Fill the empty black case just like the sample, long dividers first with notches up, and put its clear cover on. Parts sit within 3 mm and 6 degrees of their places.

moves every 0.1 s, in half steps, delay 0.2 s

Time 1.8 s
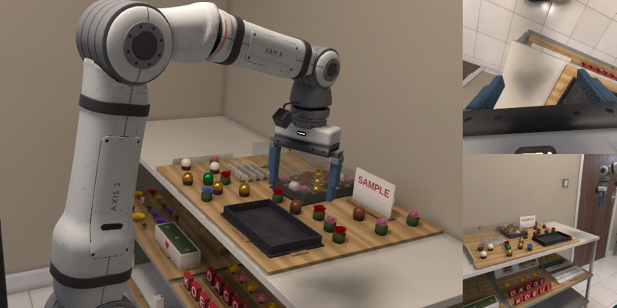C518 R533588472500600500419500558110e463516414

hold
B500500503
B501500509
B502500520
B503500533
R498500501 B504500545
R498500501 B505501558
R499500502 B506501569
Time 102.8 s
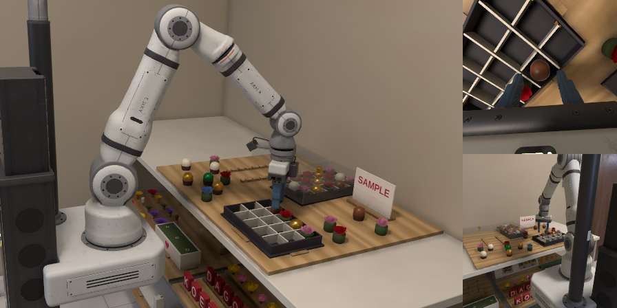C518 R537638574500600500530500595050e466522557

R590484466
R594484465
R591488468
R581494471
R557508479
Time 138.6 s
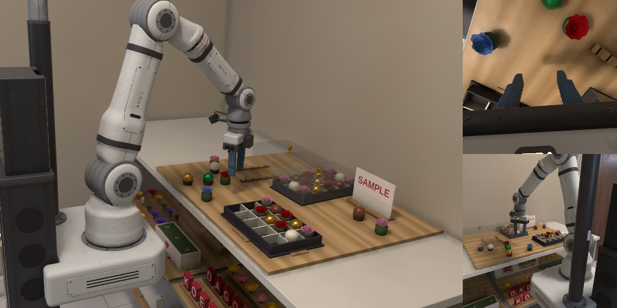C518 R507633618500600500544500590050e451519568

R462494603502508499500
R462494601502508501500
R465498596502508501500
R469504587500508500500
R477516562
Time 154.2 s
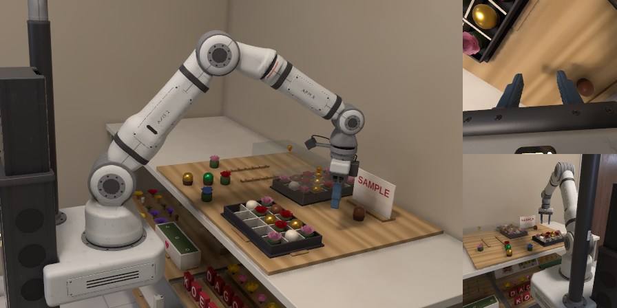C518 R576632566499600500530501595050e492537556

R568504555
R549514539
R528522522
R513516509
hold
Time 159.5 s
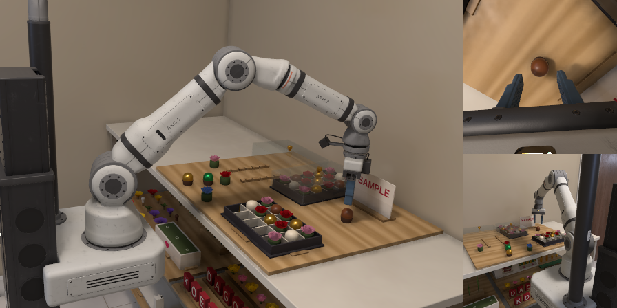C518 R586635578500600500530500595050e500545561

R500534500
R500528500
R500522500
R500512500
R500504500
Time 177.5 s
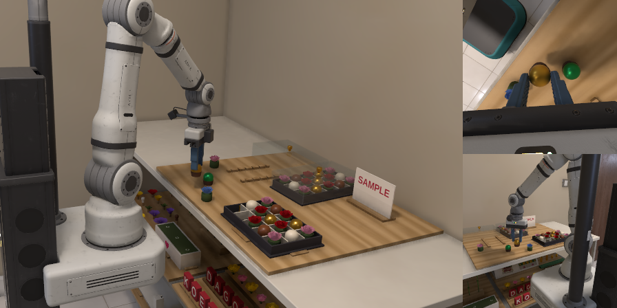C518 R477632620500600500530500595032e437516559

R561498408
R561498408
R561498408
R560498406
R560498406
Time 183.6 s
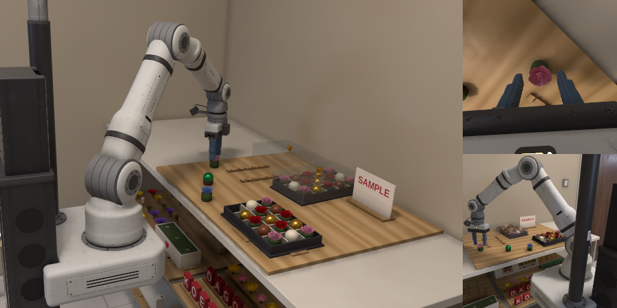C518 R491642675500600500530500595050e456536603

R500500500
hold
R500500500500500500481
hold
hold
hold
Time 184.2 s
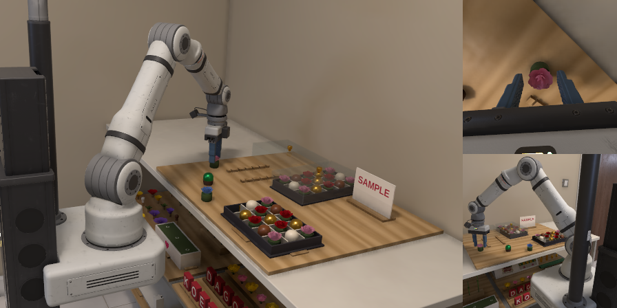C518 R491644675500600500530500595050e456536604

hold
hold
R500496500
R500480500
R501464498
R504462484
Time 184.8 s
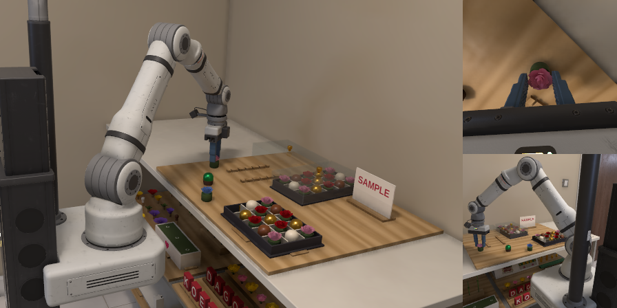C518 R491644675500600500530500595035e456536604

R506470466
R511478439
R513484416
R518488402
R519490398
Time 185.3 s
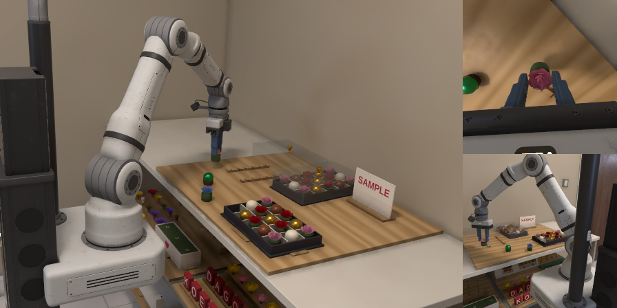C518 R492636667500600500530500595035e455531596

R519490396
R518492394
R520492394
R520494394
R520494394
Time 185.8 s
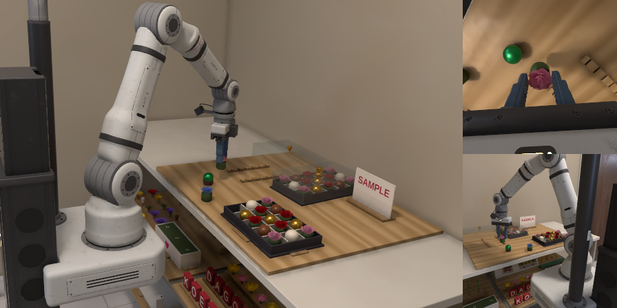C518 R497633640500600500530500595035e451522577

R520494394
R521494396
R521494396
R520494394
R520494394
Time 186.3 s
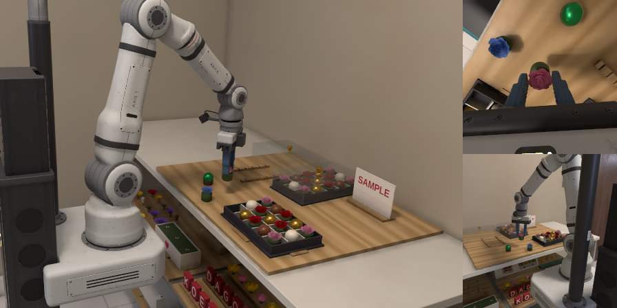C518 R502632611500600501530500595035e446517562

R521494396
R519496398
R517502415
R513510437
R509522465
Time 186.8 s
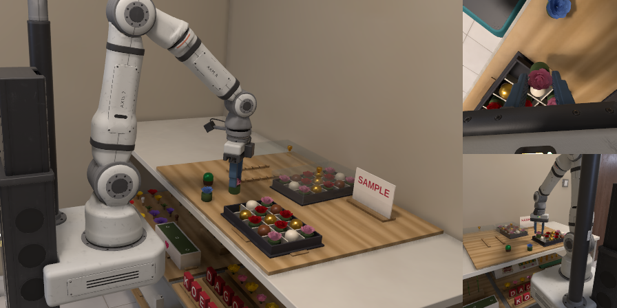C518 R507630583500600501530499595035e439516552

R505534486
R502538499
R501536502
R500532500
R500526500
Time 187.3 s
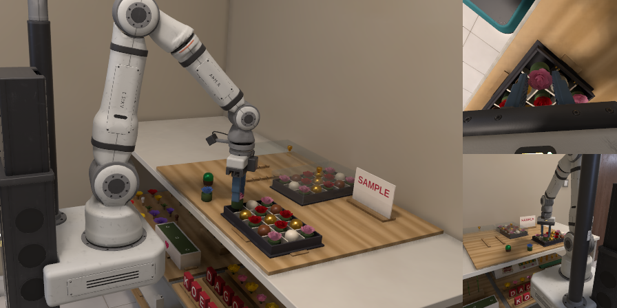C518 R508637574500600500530500595035e443516552

R500514500
hold
hold
R500498500500500500511
hold
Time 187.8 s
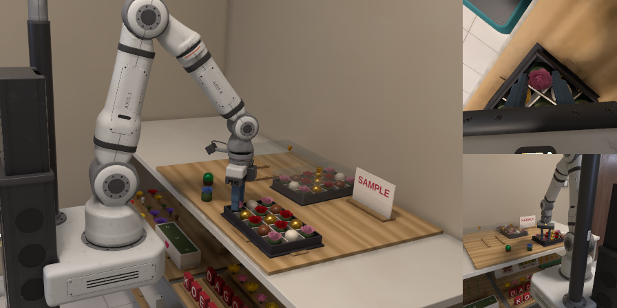C518 R508643574500600500530500595035e447517554

hold
R500500500
hold
hold
R500496500
R500482500
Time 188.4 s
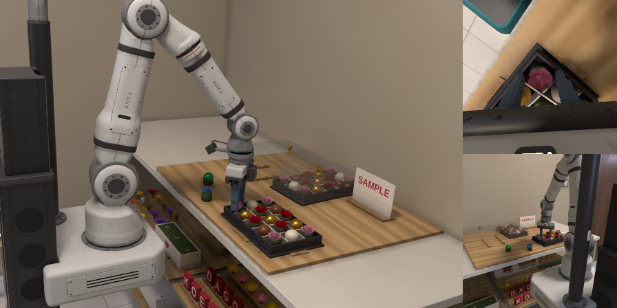C518 R508643574500600500530500595046e447517554

R501468504
R507466519501498498500
R516474537501492498500
R525484564501488498500
R532488585501484498500
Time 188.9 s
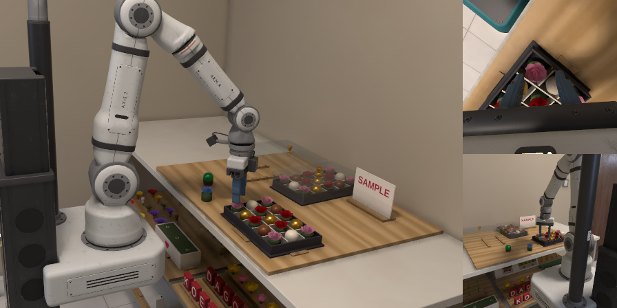C518 R509636577501600501529499596046e443516553

R538488598503480495500
R541488601503480495500
R541488603503480495500
R541488603502480493500
R539488603502480493500
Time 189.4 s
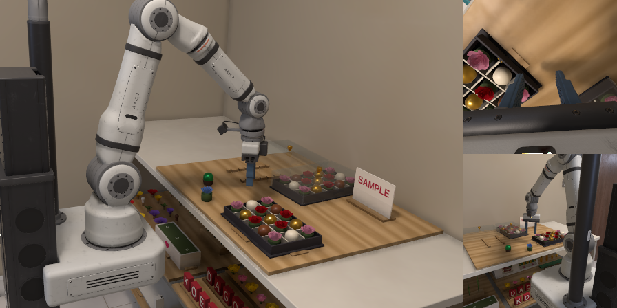C518 R519633600504600502512498599046e451518560

R539488603502480493500
R541490601503480495500
R541488601503480495500
R541488603502480493500
R541488603502480491500
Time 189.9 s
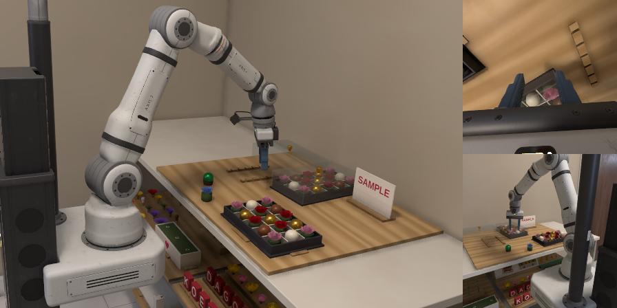C518 R530630628509600504494496600046e462524573

R541488601502480493500
R541488601502480493500
R539488602500480494500
R539488602500480492500
R541488601500480492500
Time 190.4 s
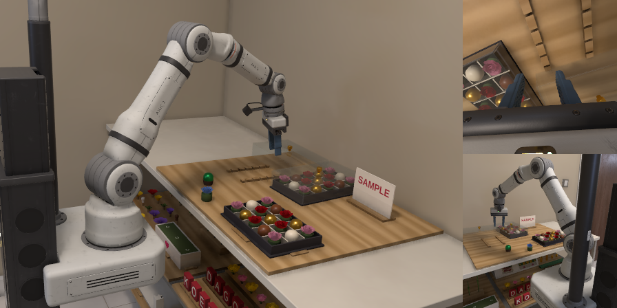C518 R542626656514599507475496597046e471534589

R541490601500480494500
R538492600500480494500
R536498590502482491500
R530510567500488494500
R521520540501494498500
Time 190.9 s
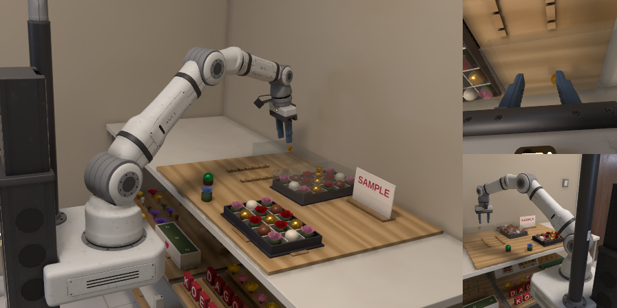C518 R552624683518598509457499590046e481552606

R513516517501496498500
R503504505
hold
R500500500
hold
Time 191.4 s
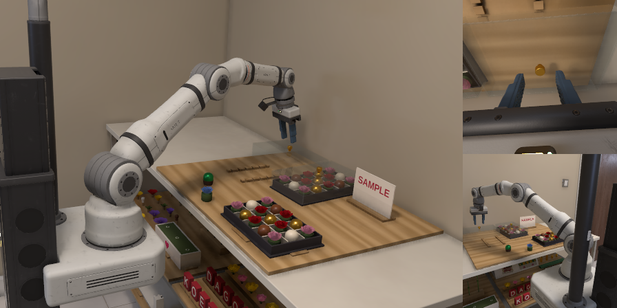C518 R556627691520597511452500588046e485564614

hold
R500498500
hold
R499498498
hold
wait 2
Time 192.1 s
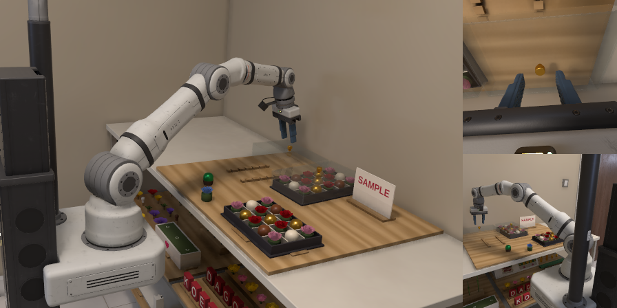C518 R556627691520597511452500588046e485563614

R505512503500502500500
R507526504
R510536506
R507534504
R507530502
R505524503
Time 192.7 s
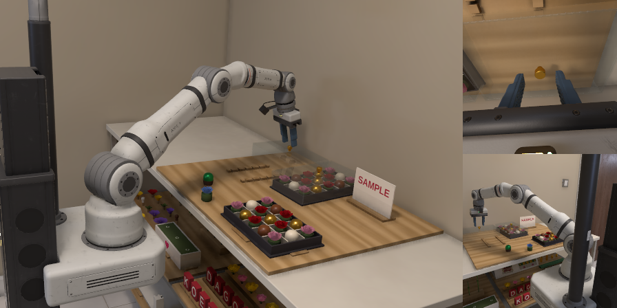C518 R558631692520597510453500588046e486566615

R502512501
hold
hold
R500500500500502500462
hold
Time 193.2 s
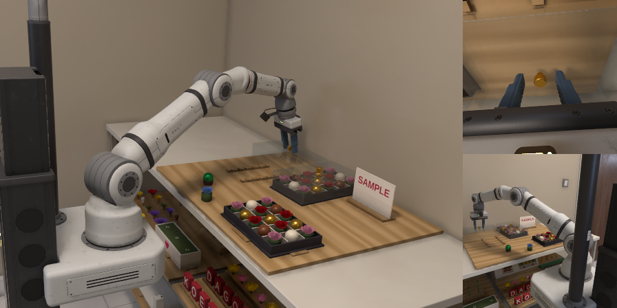C518 R559637692520597510453500588046e487569616

hold
hold
hold
hold
hold
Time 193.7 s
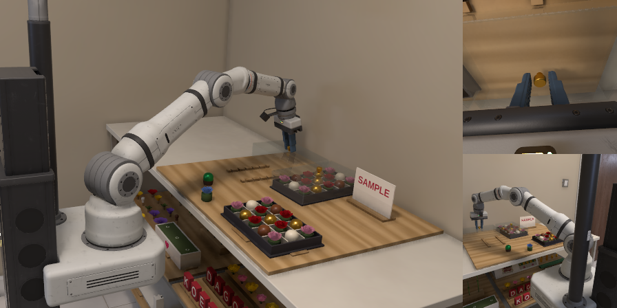C518 R559637692520597510454500589025e487569616

hold
R499496498
R499480498
R500458500
R500432500
R499416498
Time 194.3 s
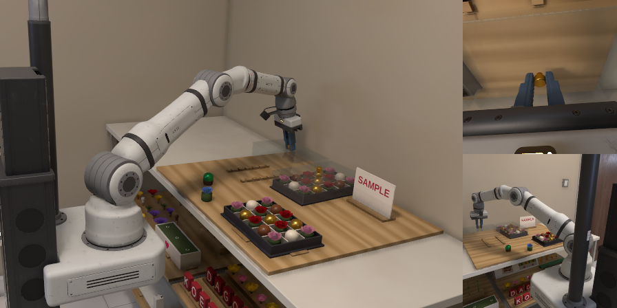C518 R559634692520597510454500589017e487569616

R496422485
R491438465
R487456435
R480472408
R476486392
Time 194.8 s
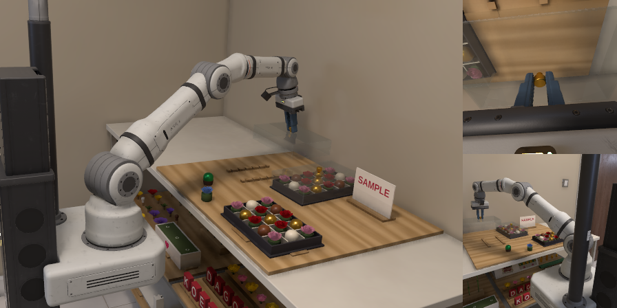C518 R558616687520597510454500589017e485562612

R475492389
R477496388
R477498388
R478498390
R478498390
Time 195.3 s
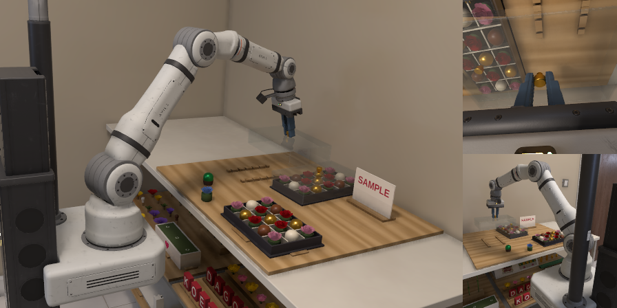C518 R552614658520597511454500589017e475537592

R476496391
R475496389
R477498388
R478498390
R478498390
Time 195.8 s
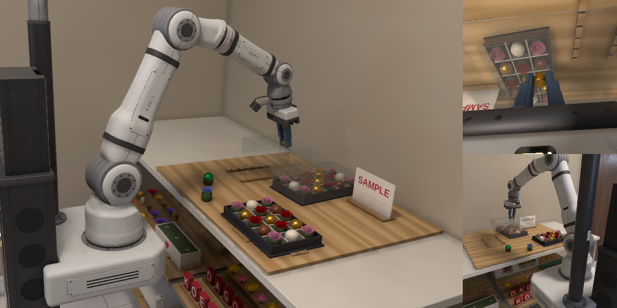C518 R545614628520597511454500589017e464524573

R478498390
R478498390
R478496390
R478496390
R478498390498502501500
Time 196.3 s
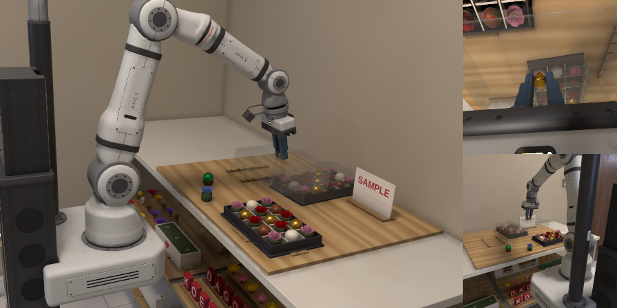C518 R539614598520597511454500589017e451518558

R480498390
R480500390
R480504398
R481512412
R489524443
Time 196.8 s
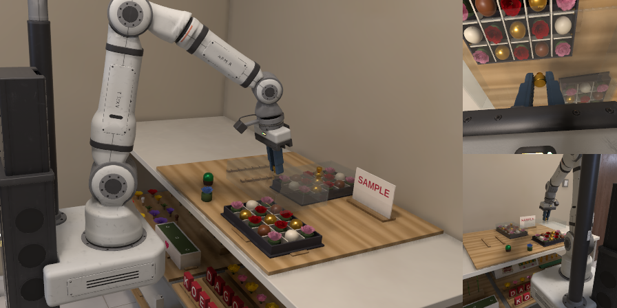C518 R533614568520597511454499589017e440516550

R497538472
R500548492
R499548498
R500530500
hold
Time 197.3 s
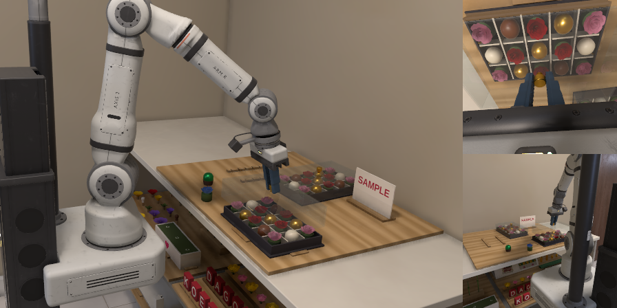C518 R530623558520597510454500589017e440516548

hold
hold
R502504501
R505510503
R505514503
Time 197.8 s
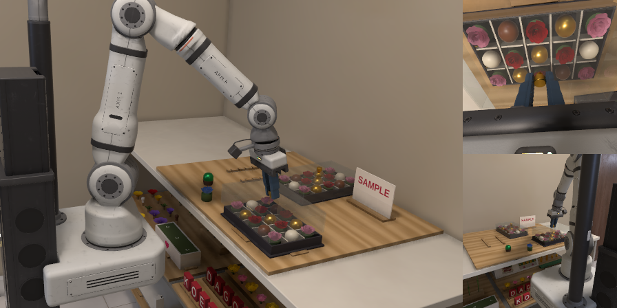C518 R530627558520597510454500589017e443516549

R502512501
R500512500
R500512500
R500516500
R500518500
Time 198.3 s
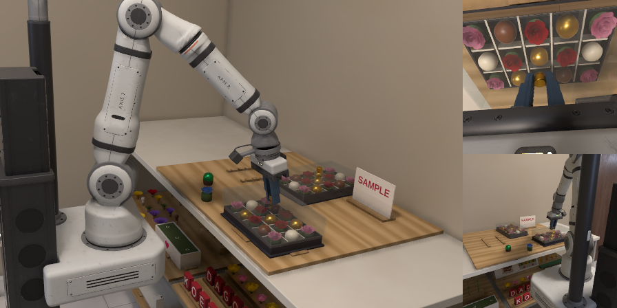C518 R531631558520597510454500589017e446516549

R498518501
R499514498
R499508498
hold
R498500501500500500500
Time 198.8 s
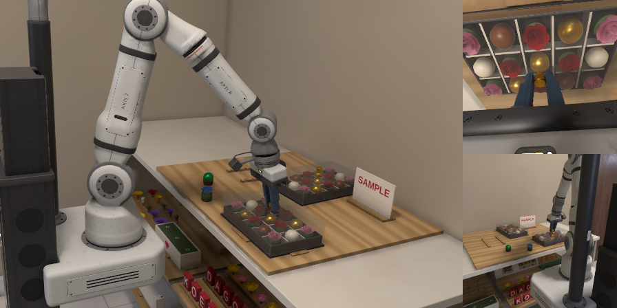C518 R531635558520597510454500589017e449517549

hold
R500500500500500500540
R500500500500500500540
R500500500500500500540
R500500500500500500540
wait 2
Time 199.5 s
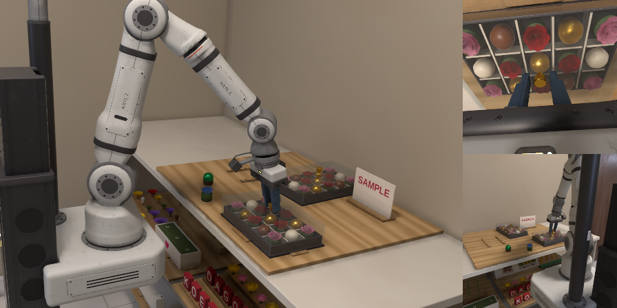C518 R531635558520597510454500589033e449517549

hold
hold
R500498500
R500482500
R500460500
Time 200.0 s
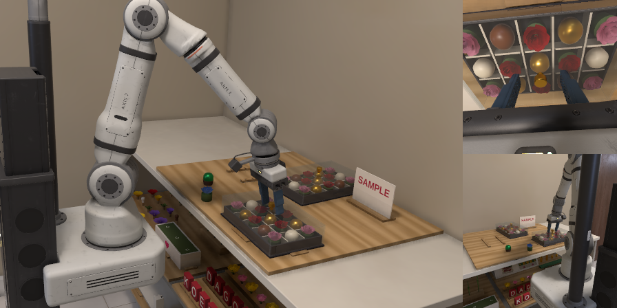C518 R531635558520597511454500589060e449517549

R500436500
R500420500
R500408500
R500406500
R500424500
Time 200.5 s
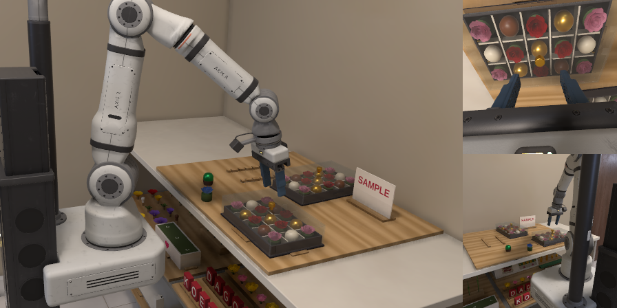C518 R531620558520597510454500589060e441516549

R500450500
R501476502
R500492500
hold
hold
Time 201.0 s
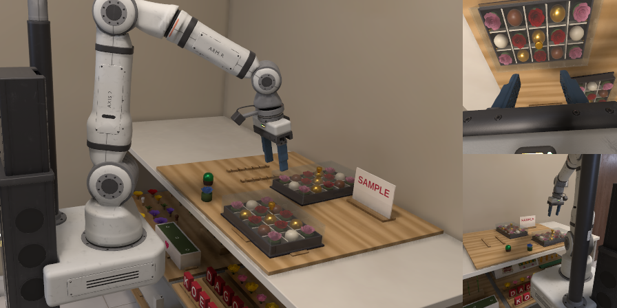C518 R531605558520597510454500589060e433515548

hold
hold
R501502502
hold
hold
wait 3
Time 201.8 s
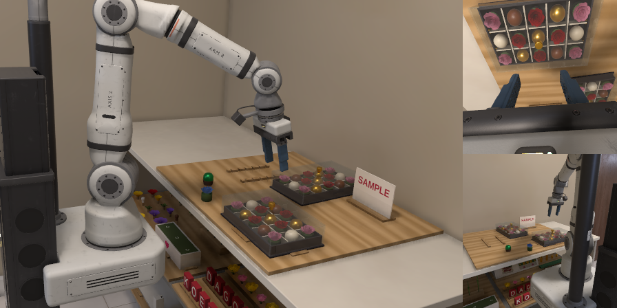C518 R531606559520597510454500589060e433515548

hold
hold
hold
hold
hold
